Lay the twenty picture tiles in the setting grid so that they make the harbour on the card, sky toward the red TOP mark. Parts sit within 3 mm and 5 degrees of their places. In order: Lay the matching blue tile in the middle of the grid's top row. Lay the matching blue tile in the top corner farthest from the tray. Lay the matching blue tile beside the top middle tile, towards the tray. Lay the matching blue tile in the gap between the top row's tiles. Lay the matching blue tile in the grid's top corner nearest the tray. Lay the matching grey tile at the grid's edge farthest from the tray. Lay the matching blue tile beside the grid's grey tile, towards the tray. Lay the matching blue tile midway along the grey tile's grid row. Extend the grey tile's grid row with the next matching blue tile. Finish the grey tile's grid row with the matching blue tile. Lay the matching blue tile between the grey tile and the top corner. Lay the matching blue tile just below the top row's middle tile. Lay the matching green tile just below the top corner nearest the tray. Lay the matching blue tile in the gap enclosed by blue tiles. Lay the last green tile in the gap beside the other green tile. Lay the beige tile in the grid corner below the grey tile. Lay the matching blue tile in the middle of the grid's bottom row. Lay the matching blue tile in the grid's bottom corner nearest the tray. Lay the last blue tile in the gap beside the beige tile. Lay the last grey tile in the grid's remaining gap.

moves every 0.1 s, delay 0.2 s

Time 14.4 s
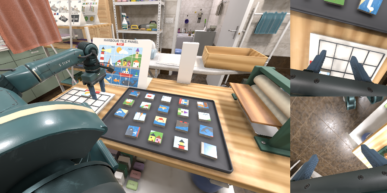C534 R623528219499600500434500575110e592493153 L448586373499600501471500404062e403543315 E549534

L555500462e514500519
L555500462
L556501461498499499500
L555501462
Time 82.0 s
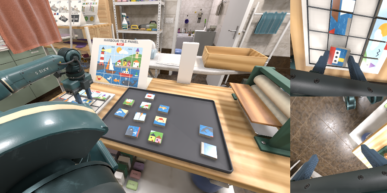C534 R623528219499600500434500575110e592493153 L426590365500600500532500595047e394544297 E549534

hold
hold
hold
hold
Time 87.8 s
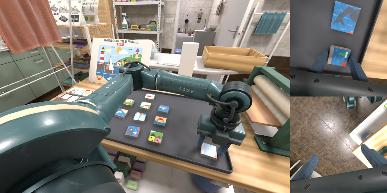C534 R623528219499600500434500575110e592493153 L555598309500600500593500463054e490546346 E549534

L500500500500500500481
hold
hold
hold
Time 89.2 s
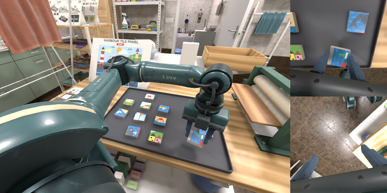C534 R623528219499600500434499575110e592493153 L538587316501600500583500444047e467542349 E549534

L442500526500521500500
L443500527500521500500
L443500528500521501500
L443500527500521501500
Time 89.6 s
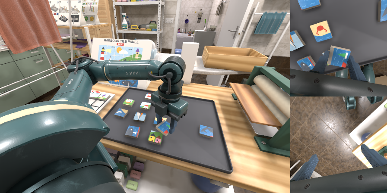C534 R623528219499600500434499575110e592493153 L513586327501600500562500422047e437543343 E549534

L442500526500521500500
L442500525501521500500e448498457
L442500525501521500500e457501456
L443500524500521501500e463502457
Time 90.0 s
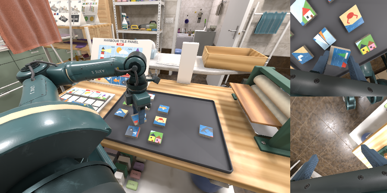C534 R623528219499600500434499575110e592493153 L488586339500600500535499407047e412542326 E549534

L442501525500522501500e471501460
L442503526501522500500e477501463
L443506526501521500500e482502467
L445507525501520500500e487501474
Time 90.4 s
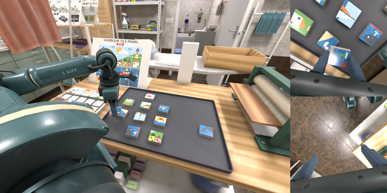C534 R623528219499600500434500575110e592493153 L463587349500600500505500400047e399543309 E549534

L452507522500518501500e492501482
L462506517501514501500
L476504511501509501500
L487501506500505500500
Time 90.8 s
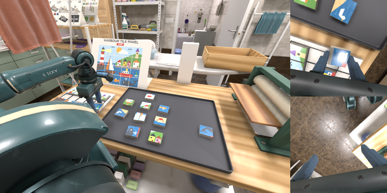C534 R623528219499600500434500575110e592493153 L441589359500600500478500402047e395543300 E549534

L495500503500503500500
hold
hold
L500504501500500501500
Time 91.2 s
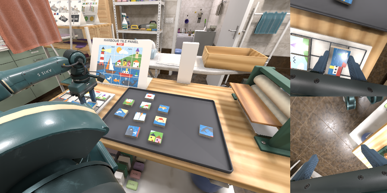C534 R623528219499600500434500575110e592493153 L436590361500600500471500404047e395543299 E549534

L500509501
L500511501500500501500
L500510500
L500507500
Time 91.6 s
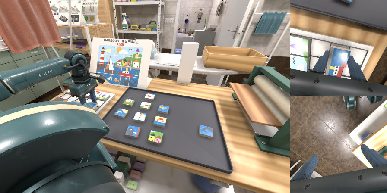C534 R623528219499600500434500575110e592493153 L436593361499600500471500404047e395543299 E549534

L500504500500500500510
L500502500500500500507
hold
hold
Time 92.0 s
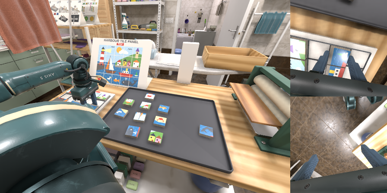C534 R623528219499600500434500575110e592493153 L436595361499600500471500404056e395543299 E549534

hold
hold
L500493500
L501486500500501500508
L506483502500504500500e502502506
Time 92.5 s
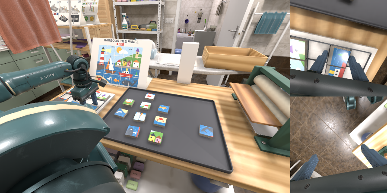C534 R623528219499600500434500575110e592493153 L436594361499600500471500404054e395542299 E549534

L513484505500508500500e505504512
L527487511500516500500
L539491516500524500500
L549495520500531500500
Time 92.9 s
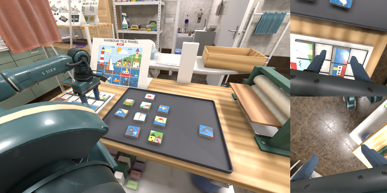C534 R623528219499600500434500575110e592493153 L442588364499600501459500409062e397543305 E549534

L555497523500535500500
L558499523500536500500
L558500523500537500500
L558502524500537499500
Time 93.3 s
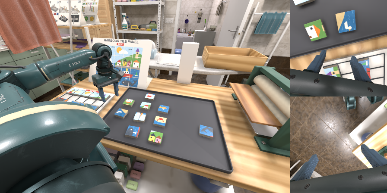C534 R623528219499600500434500575110e592493153 L465586373499600500421499439062e410542324 E549534

L558504524500536499500
L557508523501535500500
Re500500500 L556510523501535500500e550501527
L548511520501531499500
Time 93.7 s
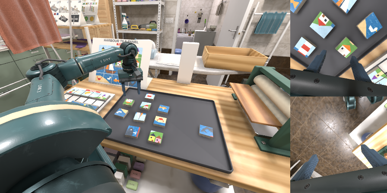C534 R623528219499600500434500575110e592493153 L489588383499600500401499489062e430544339 E549534

L538509516501524499500
L523506510501515500500
L513502506501508500500
L505500503
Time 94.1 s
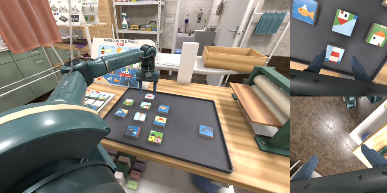C534 R623528219499600500434500575110e592493153 L506592390499600500403500525062e446544346 E549534

hold
hold
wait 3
L499500500
hold
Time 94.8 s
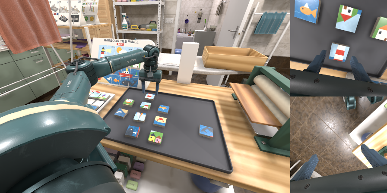C534 R623528219499600500434500575110e592493153 L507592390500600500404500528062e447544346 E549534

hold
hold
L499506500499500500500
L499512500499501500492
L500514500
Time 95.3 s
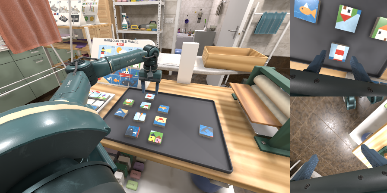C534 R623528219499600500434500575110e592493153 L507592390500600500404500528062e447544346 E549534

L500511500
hold
hold
L500500500
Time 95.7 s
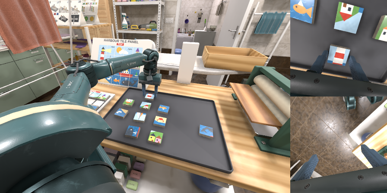C534 R623528219499600500434500575110e592493153 L507597390500600500404500528054e447546346 E549534

L500500500500499500481
hold
hold
hold
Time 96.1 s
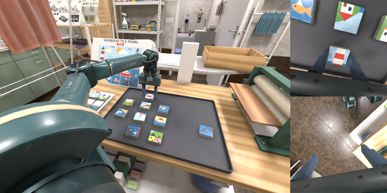C534 R623528219499600500434500575110e592493153 L507597390500600500404500528048e447546346 E549534

hold
hold
L498491500500499500500
L493482500500495500500
L477476500500482500500
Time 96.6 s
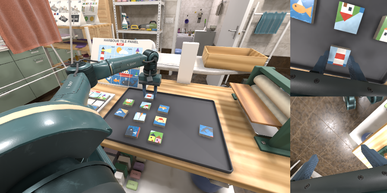C534 R623528219499600500434500575110e592493153 L506596390500600500404500527047e446545346 E549534

L459477499500469501500
L445484499499459500500
L439491499499454500500
L436496499500451500500
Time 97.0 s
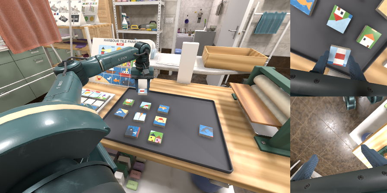C534 R623528219499600500434500575110e592493153 L491587390500600500401500487047e435543342 E549534

L437499499500450501500
L437500500500451500500
L435500500499451500500
L435500499500451500500e471500474
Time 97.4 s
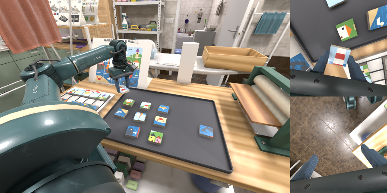C534 R623528219499600500434500575110e592493153 L464586390500600500435500424047e418543332 E549534

L436500499500450500500e475501476
L436500500500450500500e479502478
L438500500500452500500e484501481
L437502499500452501500
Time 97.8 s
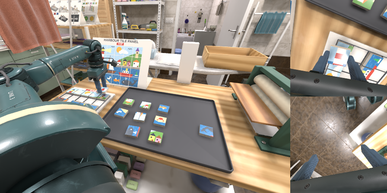C534 R623528219499600500434500575110e592493153 L436586389501600500503500400047e408543321 E549534

L436503499499451501500
L437505500500451500500
L439506500500453500500e495503494
L448506500500460500500
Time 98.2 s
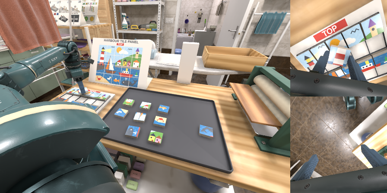C534 R623528219499600500434500575110e592493153 L409588389500600500569500427047e403542315 E549534

L459506500500469501500
L474504500500480501500
L486501500500489501500
L495500501
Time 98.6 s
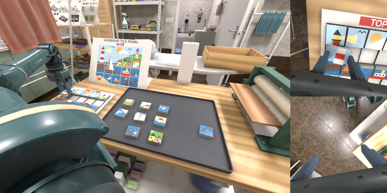C534 R623528219499600500434500575110e592493153 L391590388500600500594500467047e403543315 E549534

L499499501501499500500
hold
hold
hold
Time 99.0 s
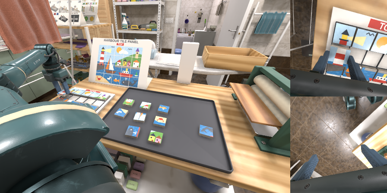C534 R623528219499600500434500575110e592493153 L389590388500600500596500471047e403543315 E549534

hold
L501505499499500500500
L501510499499500501500
L501511499499500501500
L500509499
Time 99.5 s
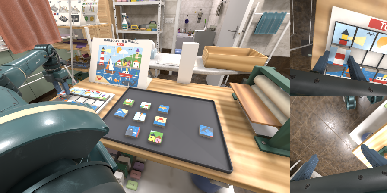C534 R623528219499600500434500575110e592493153 L390592388499600500596501471047e403543315 E549534

L500507500
L500505500500500500510
L500502500500500500507
hold
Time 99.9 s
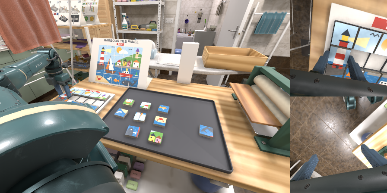C534 R623528219499600500434500575110e592493153 L390595388499600499596501471047e403543315 E549534

hold
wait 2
L500493500
L501486500500500500508
L507483499
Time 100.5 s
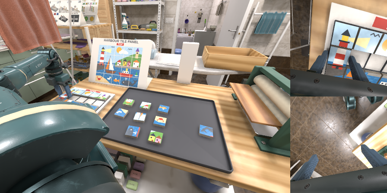C534 R623528219499600500434500575110e592493153 L390595388499600499596501471054e403543315 E549534

L516484497
L530488494
L544491492e495502493
L557495490e496505494
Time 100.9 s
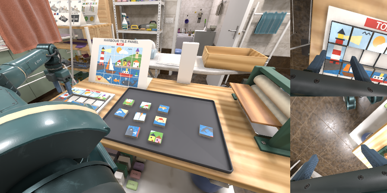C534 R623528219499600500434500575110e592493153 L395588387499600499596501471062e402542313 E549534

L564498489e499504499
L566499488e502502504
L567500488e506501509
L567500488
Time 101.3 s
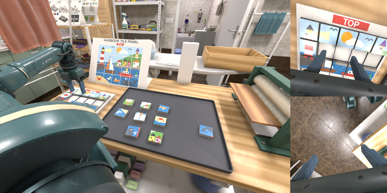C534 R623528219499600500434500575110e592493153 L419586383498600500596501471062e401543312 E549534

L569501488
L567500489500499499500
L567501489
L567502489
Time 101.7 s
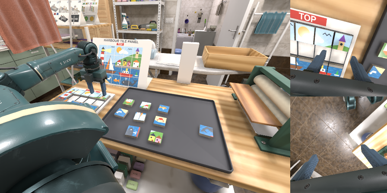C534 R623528219499600500434500575110e592493153 L448586378498600500596501471062e406543320 E549534

L567504488
L566507488
L565511489
L555511491500500499500
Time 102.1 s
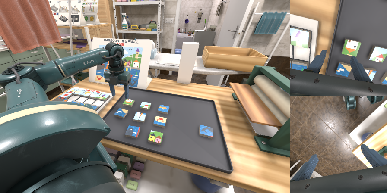C534 R623528219499600500434500575110e592493153 L477587374499600500596501472062e419543332 E549534

L543509493
Re500500499 L527505496e518498510
L515502497
L506500499500500499500
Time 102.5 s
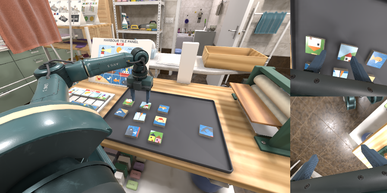C534 R623528219499600500434500575110e592493153 L498592370499600500596501472062e431544340 E549534

hold
hold
hold
L501506500
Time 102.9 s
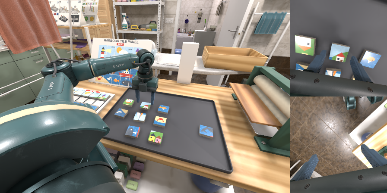C534 R623528219499600500434500575110e592493153 L501592370500600500596500472062e432543341 E549534

L501512500500500501492
L500513500
L500510500
L500505500
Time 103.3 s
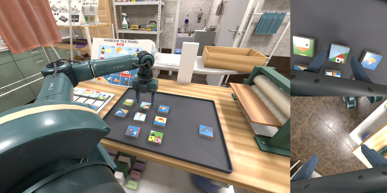C534 R623528219499600500434500575110e592493153 L501595370499600500596501472055e432544341 E549534

L500502500
hold
L500500500500500500481
hold
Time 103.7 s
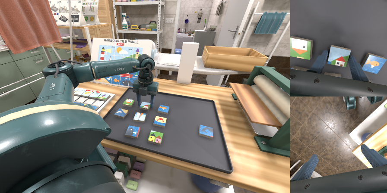C534 R623528219499600500434500575110e592493153 L501597370499600500596501472054e432544341 E549534

hold
hold
hold
hold
